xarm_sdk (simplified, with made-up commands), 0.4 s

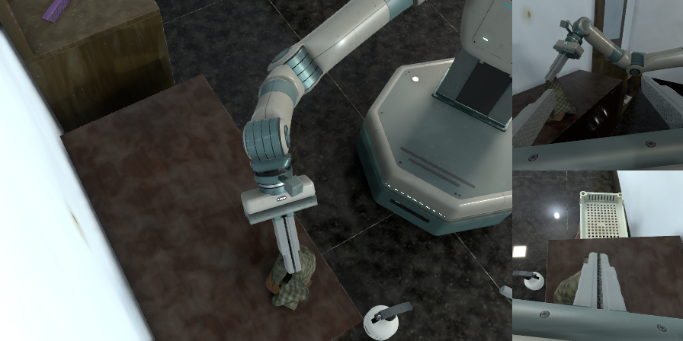R 827 -160 689, 42 53 -74, 79 -62 0, 3. L 630 177 807, 4 -100 -7, -98 -5 21, 128. Camera 1133 -57 1664, -40 -25 -88, -55 83 1
right.set_servo_cartesian([827.5, -160.0, 688.7, 179.9, -42.5, 52.0])
right.set_gripper_position(19)
left.set_servo_cartesian([629.7, 176.5, 807.0, 108.3, -77.1, -15.7])
left.set_gripper_position(850)

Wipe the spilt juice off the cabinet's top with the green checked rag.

right.set_servo_cartesian([826.9, -159.5, 579.3, 179.8, -40.7, 52.1])
right.set_gripper_position(3)
left.set_servo_cartesian([629.7, 176.4, 807.1, 108.4, -77.1, -15.8])
